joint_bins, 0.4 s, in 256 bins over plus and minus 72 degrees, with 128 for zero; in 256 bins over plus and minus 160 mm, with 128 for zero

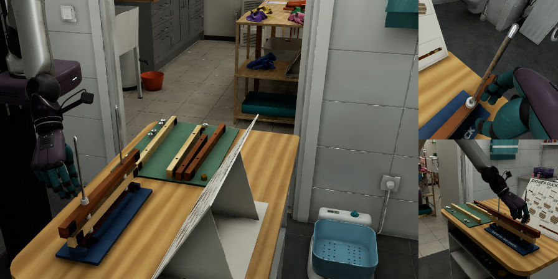R joints 45 44 -4 96 128 0 -99, 470 -438 156, 25 8 -96, 31 -95 0, 28, tips 15 26 125, 24 67 125, 7 70 125, -10 40 65, -21 39 60. Torso joints 752. Base. Camera 1011 -1160 689, -26 86 -44, 96 28 0

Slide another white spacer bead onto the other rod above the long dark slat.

73 125 82 148 149 127 152 72 128 128 128 128 128 128 128 128 128 128 128 128 128 128 128 128 128 128 128
